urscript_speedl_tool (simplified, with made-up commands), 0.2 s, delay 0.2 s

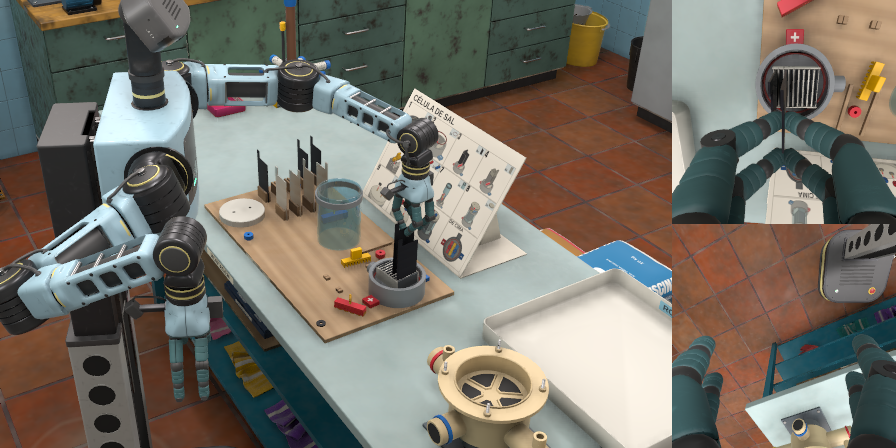R -223 930 1063, 0 100 0, -10 0 100, 112, tips 19 -66 131, 19 66 131, -19 66 131, -19 -66 131. L 170 1056 1661, 0 100 0, -60 -1 80, 0, tips 19 5 130, 19 -6 131, -19 -5 130, -19 5 130. Base. Camera 1248, 0 53 85, 100 0 0

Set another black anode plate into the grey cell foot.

right: speedl(in_tool([0.000, 0.000, 0.000, 0.00, 0.00, 0.00]), a=5)
right: rq_move(0)
right: set_thumb([0.000, 0.000, 0.000])
right: set_index([0.000, 0.000, 0.000])
right: set_middle([0.000, 0.000, 0.000])
right: set_ring([0.000, 0.000, 0.000])
left: speedl(in_tool([0.004, 0.000, 0.012, 0.00, 0.00, 0.00]), a=5)
left: rq_move(255)
left: set_thumb([0.000, 0.000, 0.000])
left: set_index([0.000, 0.000, 0.000])
left: set_middle([0.000, 0.000, 0.000])
left: set_ring([0.000, 0.000, 0.000])
set_base([0.000, 0.000, 0.00])
